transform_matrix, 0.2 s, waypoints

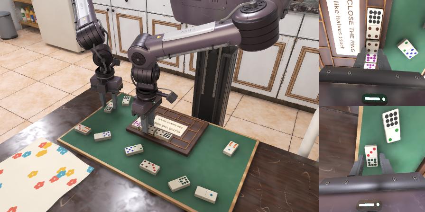R 376 -256 796, 0 0 -100, -28 96 0, 37. L 420 -43 808, 0 0 -100, 100 0 0, 27. Base. Camera 948 323 1354, -69 -42 -58, -52 85 0
right matrix: -0.960 -0.281 0.002 0.376 -0.281 0.960 -0.001 -0.256 -0.002 -0.001 -1.000 0.796; gripper: 0.037
left matrix: 0.002 1.000 -0.002 0.420 1.000 -0.002 0.002 -0.043 0.002 -0.002 -1.000 0.808; gripper: 0.027
base: 0.000 0.000 0.000

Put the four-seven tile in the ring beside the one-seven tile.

right matrix: -0.960 -0.281 0.001 0.375 -0.281 0.960 0.000 -0.256 -0.001 0.000 -1.000 0.791; gripper: 0.000
left matrix: -0.007 1.000 -0.003 0.420 1.000 0.007 0.003 -0.043 0.003 -0.003 -1.000 0.805; gripper: 0.037
